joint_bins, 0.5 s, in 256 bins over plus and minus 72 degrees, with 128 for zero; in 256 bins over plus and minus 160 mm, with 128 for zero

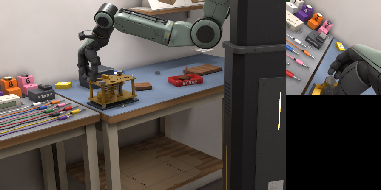R joints -69 12 94 -25 -79 42, 347 501 112, 0 -1 -100, 90 44 0, 29, tips 19 32 149, 31 80 150, 8 80 150, -13 49 79. Torso joints 809. Base. Camera -1269 537 510, 95 -14 -29, -15 -99 -4

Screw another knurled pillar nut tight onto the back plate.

144 125 132 173 142 53 65 128 128 128 128 128 128 128 128 128 128 128 128 128 128 128 128
